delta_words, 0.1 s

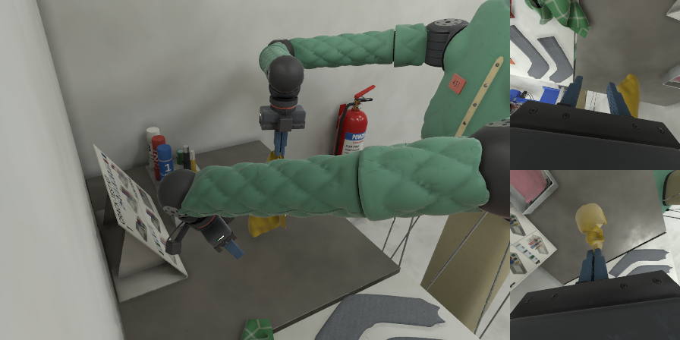R 83 482 842, 0 100 0, 99 0 14, 2. L -31 582 584, 43 87 25, -50 0 86, 45. Base. Camera 838, 2 55 84, 100 -3 0

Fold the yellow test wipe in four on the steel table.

R left 1 up 7 away 5 tipaway 0 close 2 L right 0 B500500500
